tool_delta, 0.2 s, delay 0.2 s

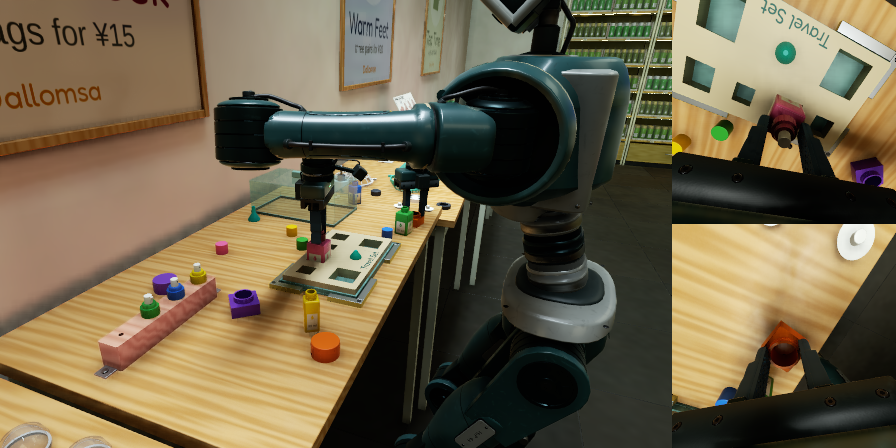R 217 398 1118, -1 100 -1, 96 1 27, 35. L -33 352 848, 1 100 0, -18 0 -98, 35. Base. Camera 1283, 0 36 93, 100 -1 0

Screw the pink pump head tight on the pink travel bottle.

R500500500500500500496 L501500500500500397500
